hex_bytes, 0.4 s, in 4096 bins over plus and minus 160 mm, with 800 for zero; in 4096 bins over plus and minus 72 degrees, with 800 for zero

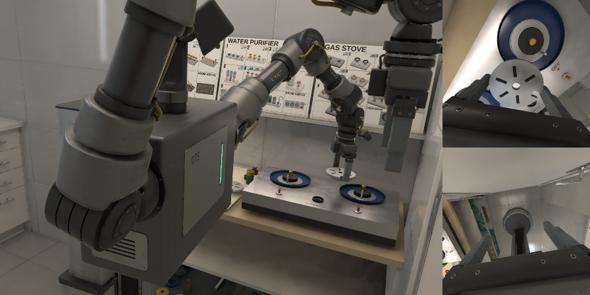R 255 152 509, 0 100 0, -36 0 -93, 110. L 456 464 1244, -1 100 0, 2 0 -100, 103. Base. Camera 631, 2 30 95, 100 -5 0

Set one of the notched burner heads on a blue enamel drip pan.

800800800800800800000B6A86D8148027FF93B279800800800
